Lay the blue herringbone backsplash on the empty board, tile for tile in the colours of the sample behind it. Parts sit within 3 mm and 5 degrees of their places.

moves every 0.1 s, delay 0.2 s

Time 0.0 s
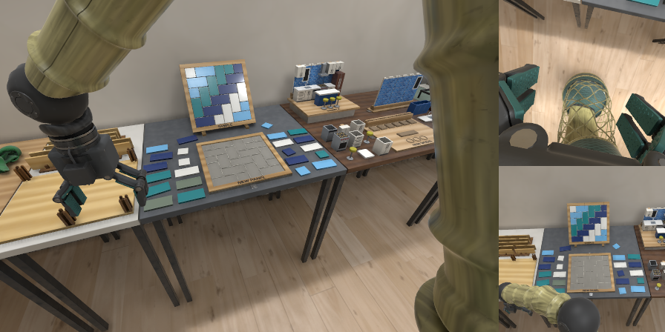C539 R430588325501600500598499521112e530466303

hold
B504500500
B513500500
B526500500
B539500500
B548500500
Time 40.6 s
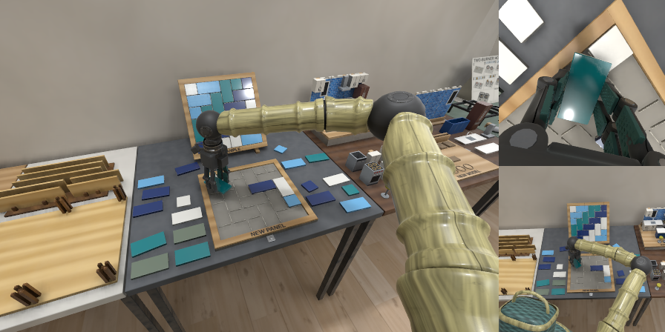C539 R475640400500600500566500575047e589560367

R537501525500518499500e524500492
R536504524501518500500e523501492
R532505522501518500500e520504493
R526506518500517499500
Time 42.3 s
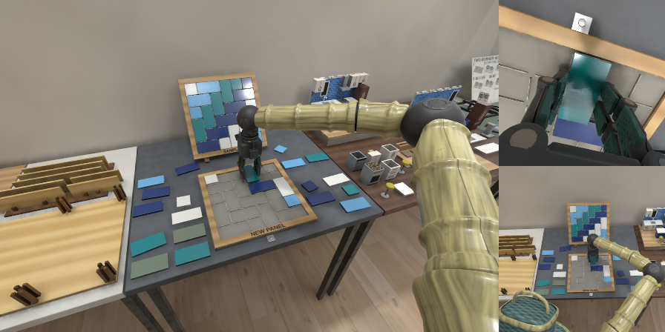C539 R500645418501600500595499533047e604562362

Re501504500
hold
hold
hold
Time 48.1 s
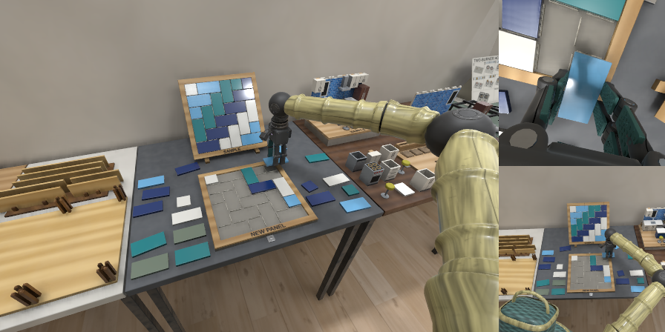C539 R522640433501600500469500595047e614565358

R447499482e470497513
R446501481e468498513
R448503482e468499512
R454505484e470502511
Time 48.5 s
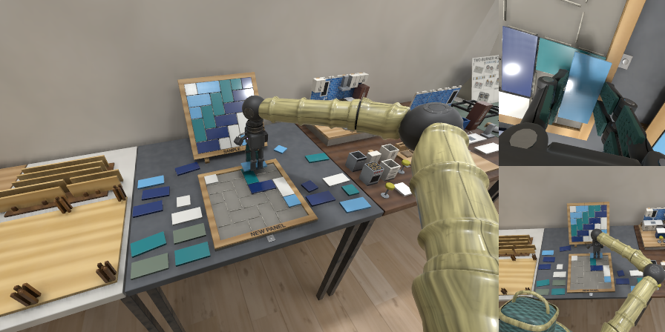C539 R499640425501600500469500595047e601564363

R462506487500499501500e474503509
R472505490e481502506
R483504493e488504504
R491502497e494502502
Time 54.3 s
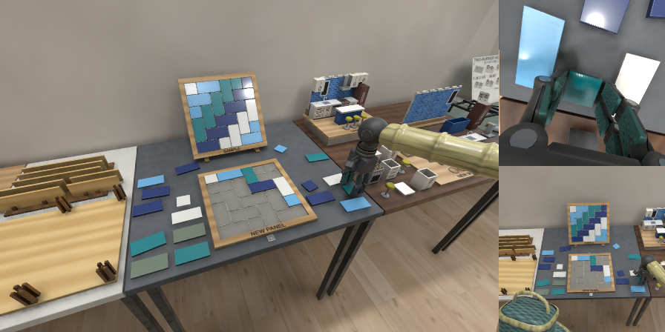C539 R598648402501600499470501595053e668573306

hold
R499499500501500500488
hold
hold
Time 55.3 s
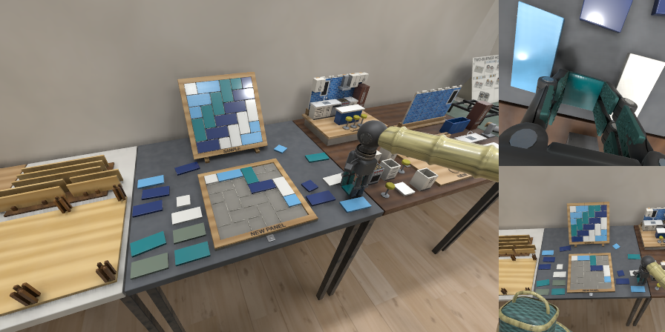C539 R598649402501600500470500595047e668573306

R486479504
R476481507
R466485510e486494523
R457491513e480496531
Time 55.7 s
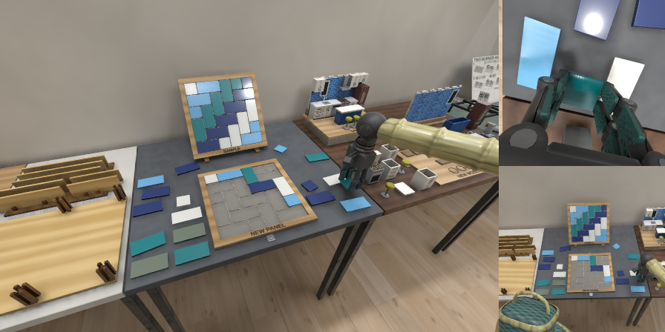C539 R592641404501600500470500595047e666570309

R452497515
R449499516500499501500
R448499516
R449499515e469496535
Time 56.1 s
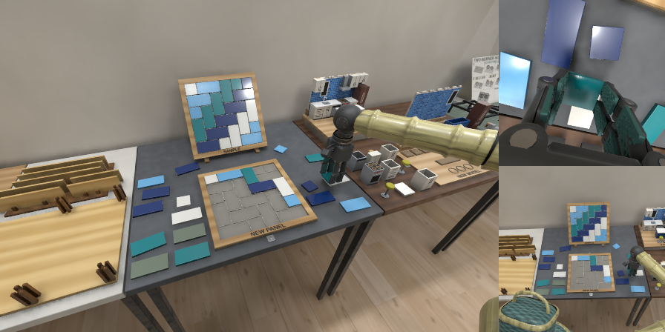C539 R572639410501600500469501595047e656568324

R449499515e467496534
R450500515e465495533
R449499516500499500500e465496531
R449499516e462497531
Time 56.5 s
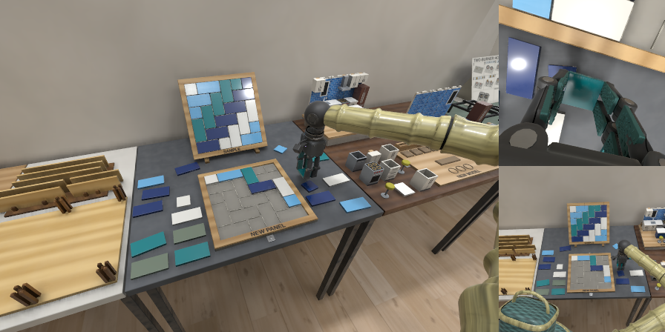C539 R550639417500600499469501595047e641565339

R449500515e461497529
R450502515501500500500e461500527
R450503515e459501526
R456505514e464502521
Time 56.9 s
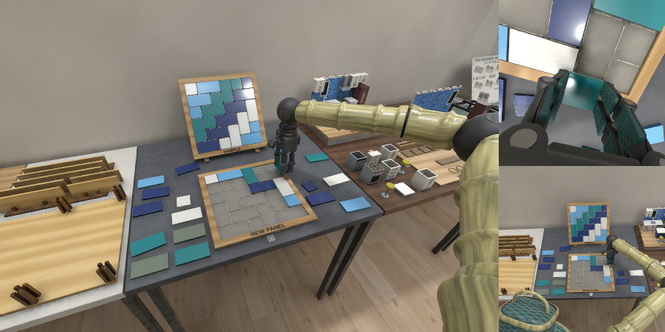C539 R528640423501600499468501595047e624564352

R463505511e469503517
R474505508
R483504505501499500500
R492502502
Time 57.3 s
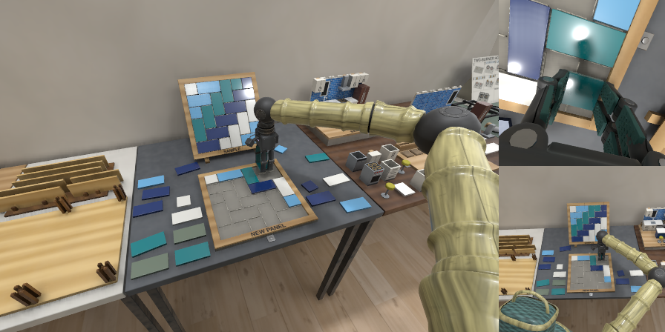C539 R512642428501600500468501595047e609566360

hold
R501499499500500501500
hold
R500500500
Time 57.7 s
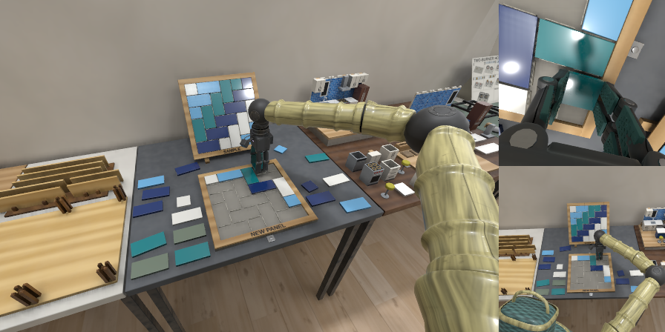C539 R510643429500600500468500595047e608566361

R499504500
R500508500500500499500
R500509500
R500507500500500500510
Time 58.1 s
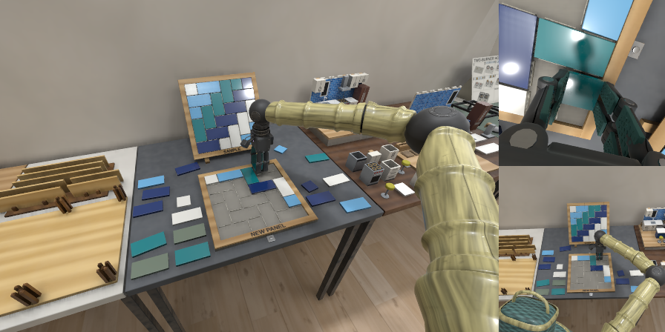C539 R510645429501600500468500595047e608566361

R500503499500500500509
hold
hold
R499500500
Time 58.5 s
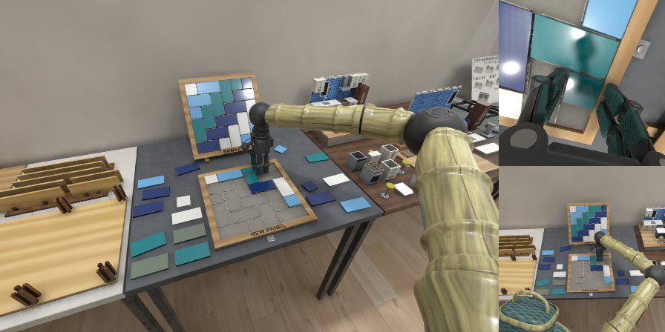C539 R510646429501600500468500595056e607567361

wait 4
R500496499500499500500
R501491499500498500496
R505487497500497500500e508499496
R511486494500496500500
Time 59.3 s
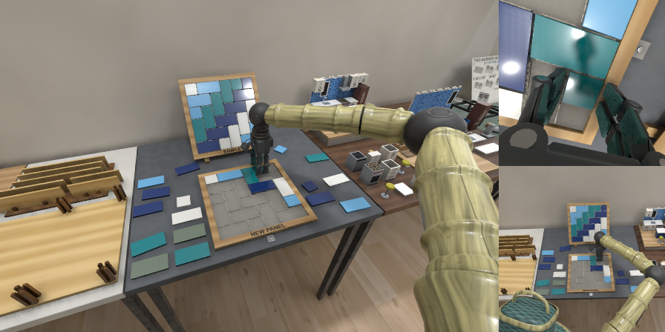C539 R510645429501600500467500594056e608566361

R522487491500496500500
R531488487500497500500
R539493482500497500500e537499479
R543498480500497500500e541502475
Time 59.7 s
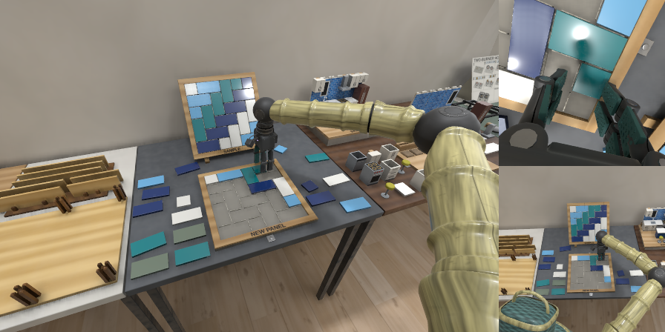C539 R517640426501600500462500592052e617564356

R545501480499497500500e541504473
R545501480499496500500
R546503479499496500500
R544505480500497500500
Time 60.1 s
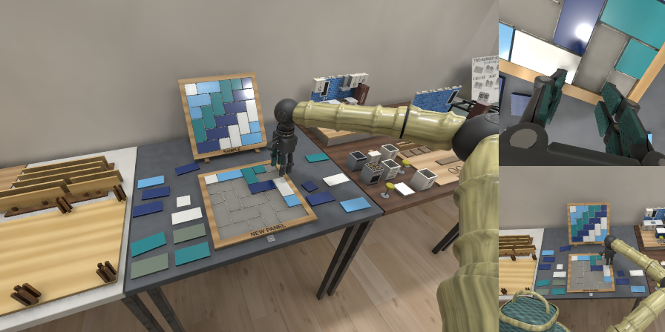C539 R536639418500600500457500590052e634565345

R539508482500497500500e530509473
R531509486499497500500
R522509490499497499500
R514506493500497499500
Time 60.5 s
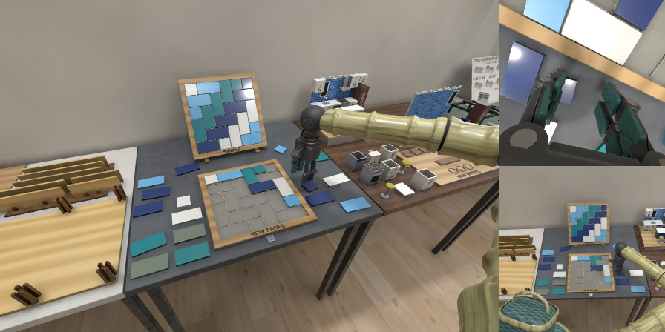C539 R554642410500600501453499588052e648568333

R506502496
hold
R500500500
hold
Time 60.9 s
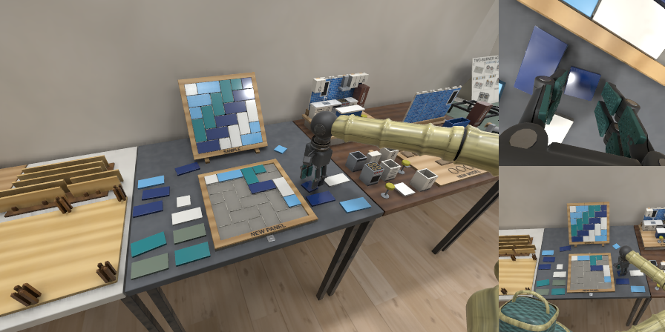C539 R560644407500600500450500586052e651568330

hold
hold
R499508500
R499515499
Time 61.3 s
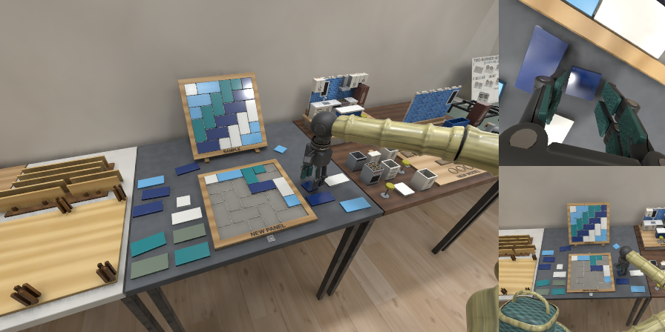C539 R560644408500600500450500586052e651568330

R500515499
R500509500
R499503500
hold
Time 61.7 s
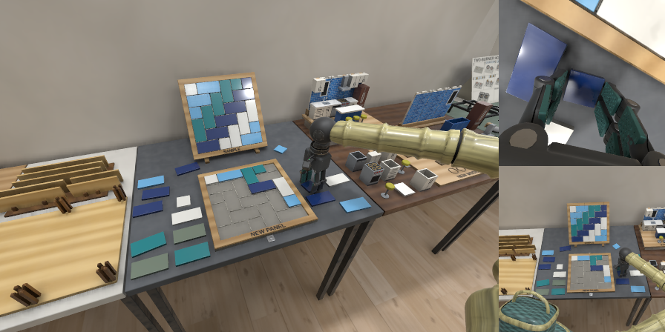C539 R560650407500600500450500586052e650570330

R499499500500500500489
hold
hold
hold
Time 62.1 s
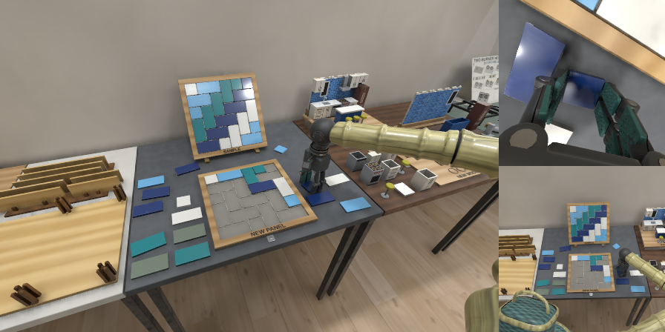C539 R560650408500600500450500586047e650570330

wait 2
R500493499500501500490
R499487500500503500500
R494482503500504500500e497497503
R487480508500504500500
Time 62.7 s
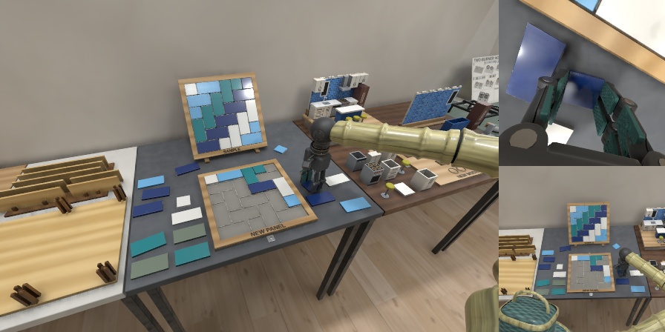C539 R560647408500600500452500587047e650569330

R479482514500504500500
R471485520500504500500
R464492525500503500500e467495530
R459497528500503500500e463499532
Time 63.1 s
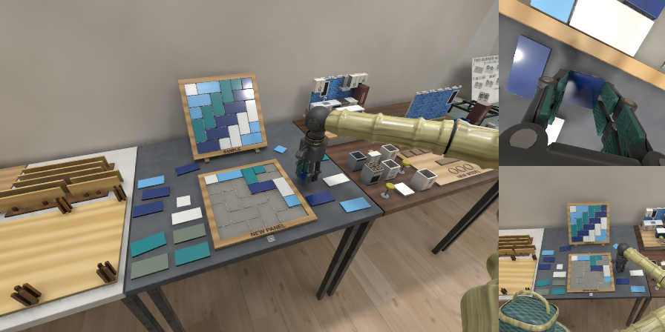C539 R552640413500600500457500590047e644566337

R457502529501504500500e460500532
R458504529501504500500e459499530
R462505526501504500500e463502525
R468505522501503500500
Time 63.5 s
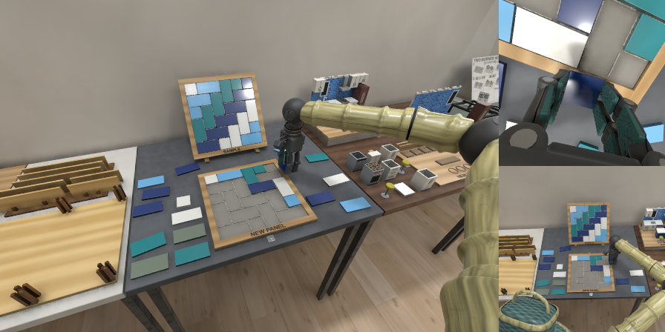C539 R534640426500600499462501592047e626565350

R477506515501503500500
R485504510501504500500
R493502504
hold
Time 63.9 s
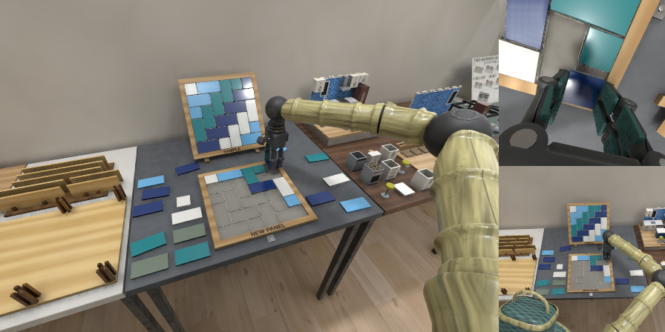C539 R523643433501600500467501594047e615566357

hold
hold
hold
R499504500
R499508500
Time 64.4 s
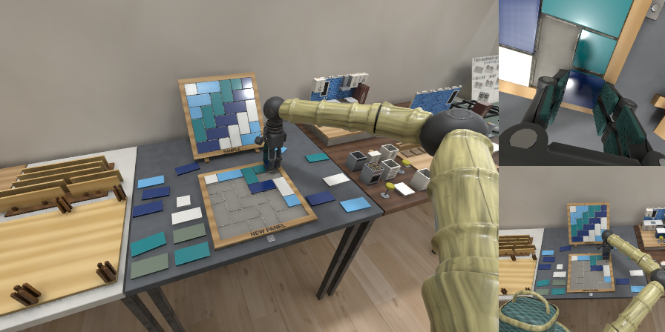C539 R523643433501600500468500595047e615566357

R500509500
R500506500500500500510
R500503499500500500509
hold
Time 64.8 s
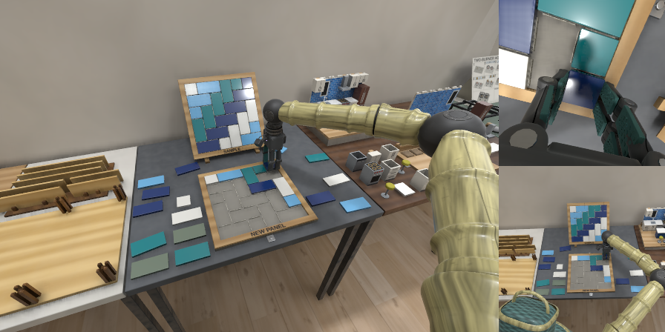C539 R523646433501600500468500595047e614567357

R499500500
hold
hold
hold
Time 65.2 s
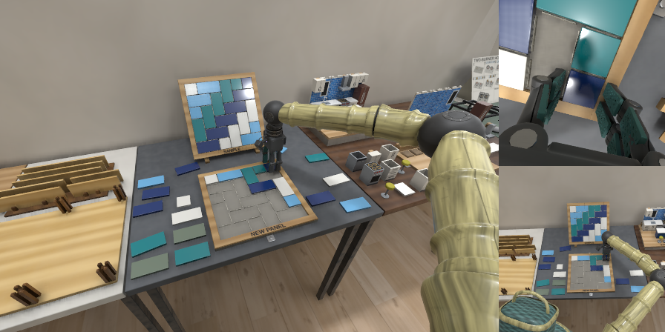C539 R523646433501600500468500595056e614567358

R500495499500501500500
R501491500e502500499
R506487502500501500500
R513486505500501500500
R523487508500502500500
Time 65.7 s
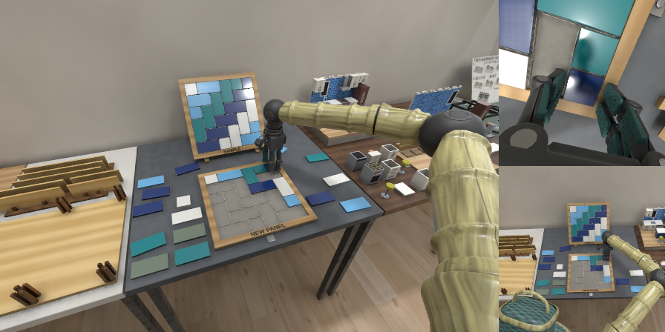C539 R523644433501600500468500595056e615567357

R533489511e515497491
R542494515500501500500e518503490
R549498518500502500500e519504489
R550500519e517504490
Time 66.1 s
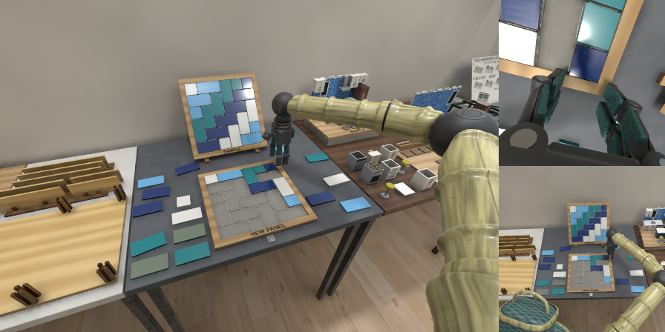C539 R535639438500600500470500596056e622565354

R551501519500501500500e516504490
R549503518500501500500e513502491
R549506517500502499500e512504491
R543507515e508506495
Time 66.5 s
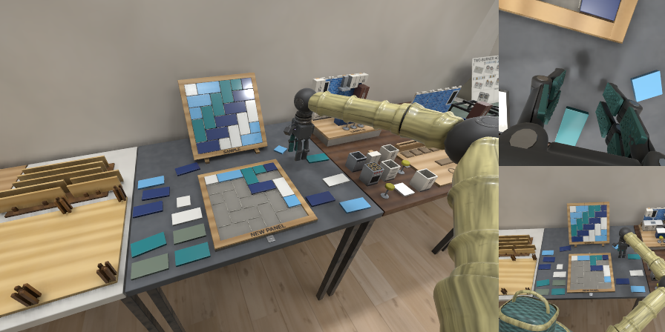C539 R557640446500600499472501596056e628567349

R536508513501502499500e506506497
R524508509
R515506505
R506503502500501500500
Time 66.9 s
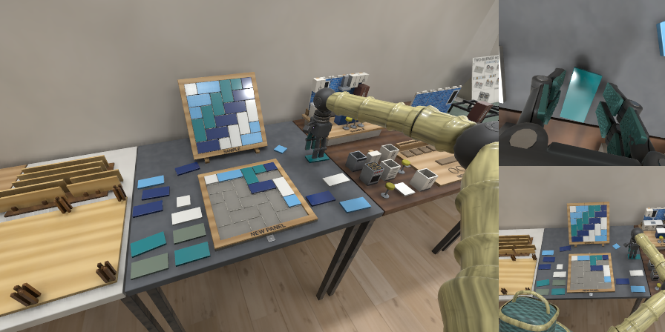C539 R574643453500600500475500597056e631569347

hold
R499500500
hold
R499500499
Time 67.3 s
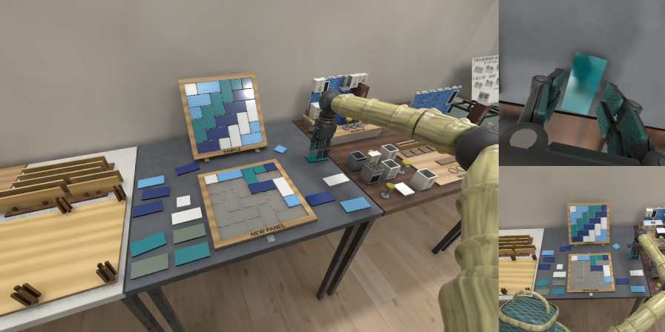C539 R577644454500600500476500597056e631570347

R499507499
R499514500500499500500
R499514500
R499509500
R499504499
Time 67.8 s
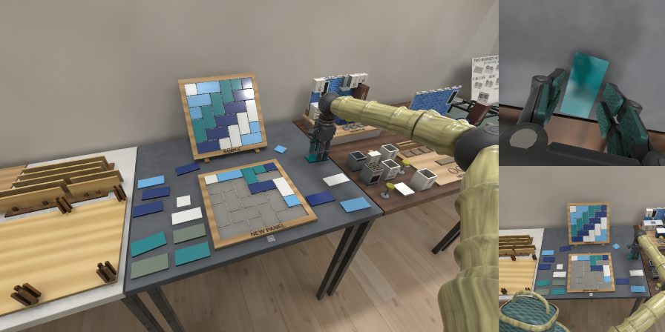C539 R577649454500600499475501597056e631571348

hold
hold
R500499500500500500485
hold
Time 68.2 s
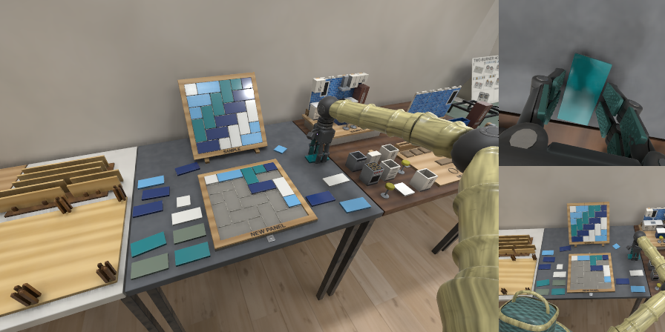C539 R577651454500600500475500597056e631572348

hold
hold
hold
hold
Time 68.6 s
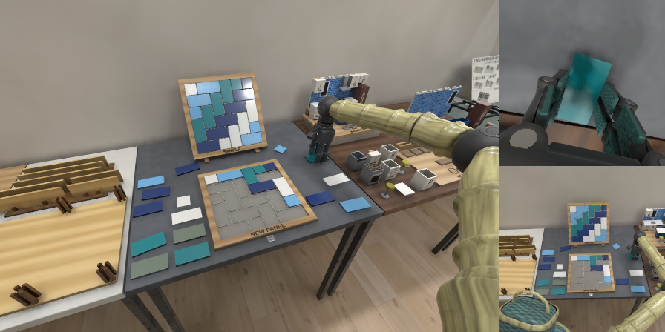C539 R577650454500600499475501597048e631572348

R499493500500503500490
R498487499500507500500
R494482496501511500500e503496498
R488479491501514499500
R480481485500516500500
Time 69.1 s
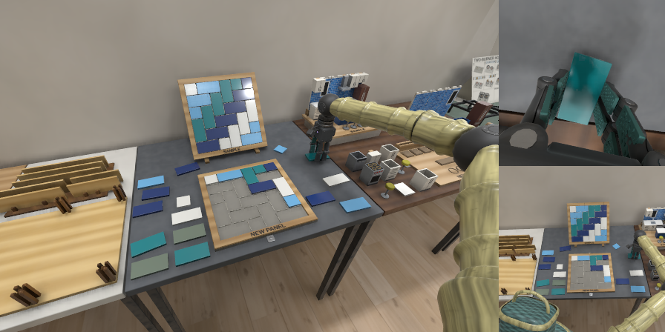C539 R576646453500600500485500599048e631570347

R471485479499516500500
R464491474499516500500e501496499
R458496470500516500500
R456499469500516501500
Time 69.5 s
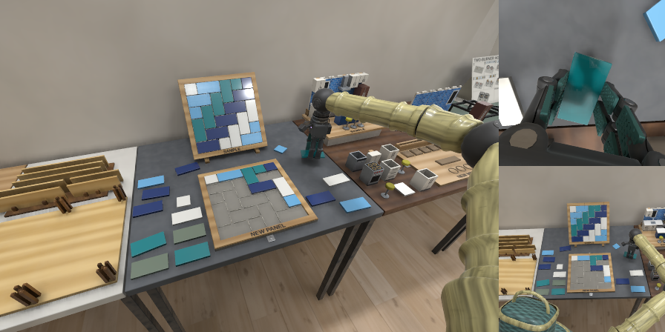C539 R565640445501600500509500600047e633567346

R456500469499516501500e495495503
R456499469499516500500e493499505
R456499469499516500500
R456499469500516501500
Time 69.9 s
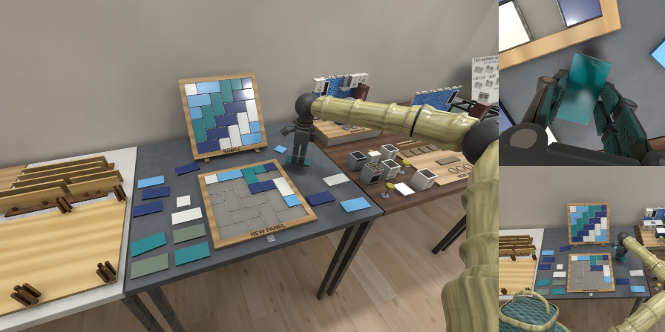C539 R546640431501600500533500595047e631565347

R456499469500516501500e488496508
R456499468499516500500e485498510
R456500469499516500500e484496510
R457500469500516501500e481494511
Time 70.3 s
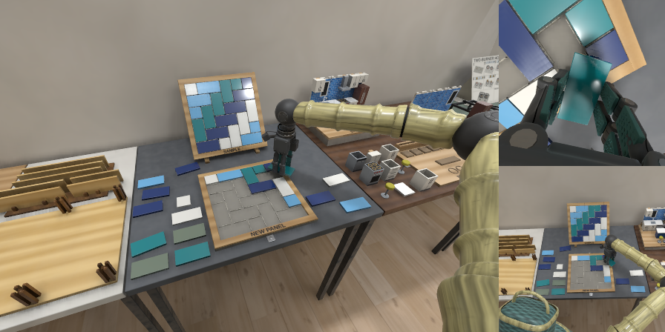C539 R527640418501600500555499584047e626563351

R456499469500516501500e481495511
R457498469499516500500e479497512
R457499469499516500500e476497513
R457501470500516500500e474496513
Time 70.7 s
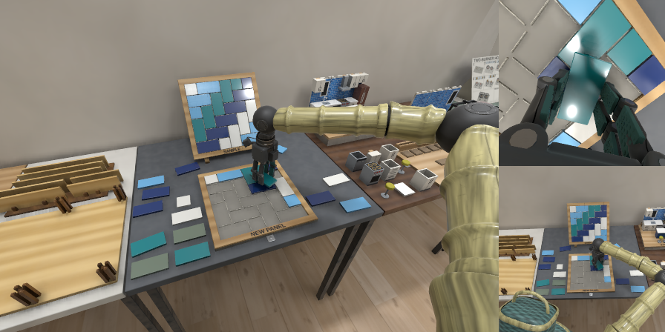C539 R509640404501600500573499568047e617561356

R457503470500516501500e472497513
R462505473500516501500e473499512
R469506477499516500500e477499510
R478505484499514500500e484500507
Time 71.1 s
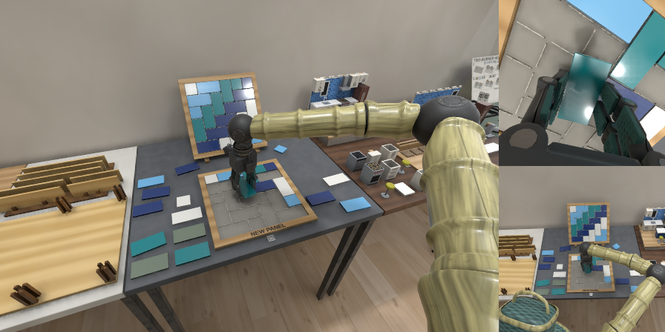C539 R491641391501600500588499548047e606559361

R485504489500512501500
R493502495500507501500
hold
hold
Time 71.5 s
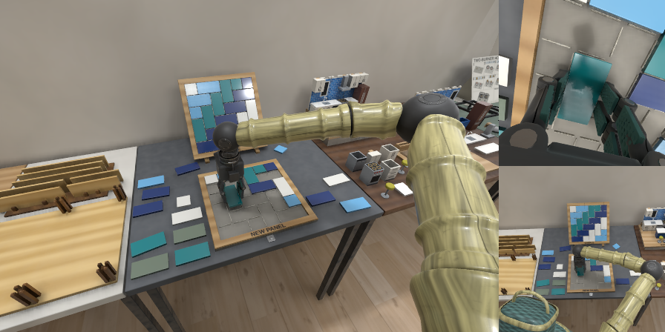C539 R484643386500600500594500533047e600559363

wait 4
R500500500
hold
hold
hold
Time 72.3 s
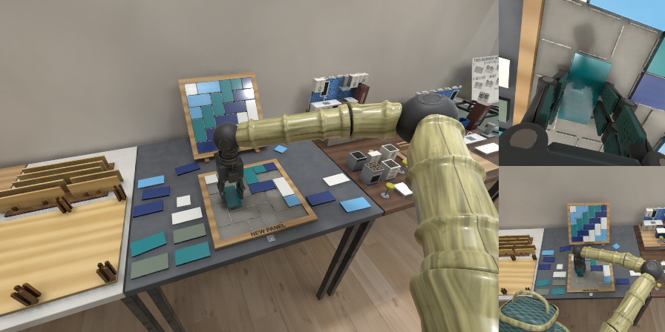C539 R484643386500600500595500533047e600560363

R500504499
R500508499
R500509499501500500500
R500508500501500500510
R500505500500500500508
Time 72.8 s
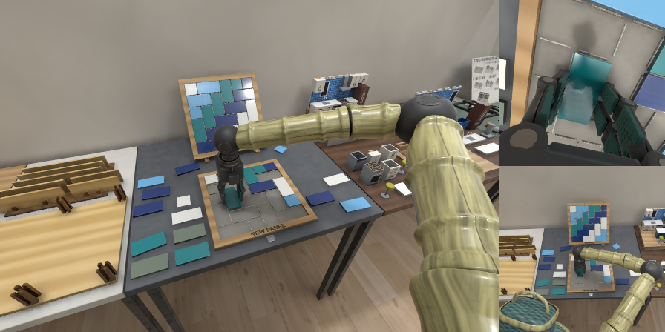C539 R485646386500600500595500533047e600560363

hold
hold
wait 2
R499495500500498500500
R500490501500495500500e502498499
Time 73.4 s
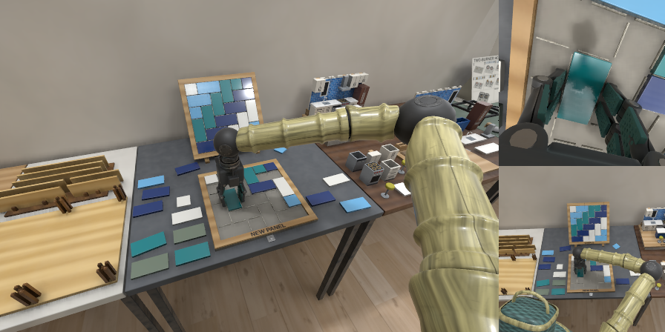C539 R485648386500600500595500533056e600561364

R503487505500493500500e504497498
R507486511500493500500e506496497
R513486520500493500500e508496496
R518489527500493500500e512499495
